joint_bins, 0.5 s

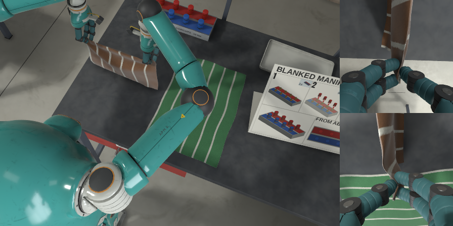R joints 94 47 -61 83 93 -103 55, 517 -136 203, 0 0 -100, 100 1 0, 0, tips 0 -7 146, 12 6 147, -12 6 146. L joints 96 46 -64 81 -85 101 -124, 516 117 198, -2 -1 -100, -100 1 2, 0, tips 0 12 146, 12 -4 147, -12 -3 146. Torso joints 479. Base. Camera -73 -405 1119, 41 12 -90, 37 -93 4

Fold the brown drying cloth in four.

161 123 112 91 146 121 108 0 128 128 128 128 128 128 128 128 128 159 121 117 89 144 138 107 0 128 128 128 128 128 128 128 128 128 127 128 128 128
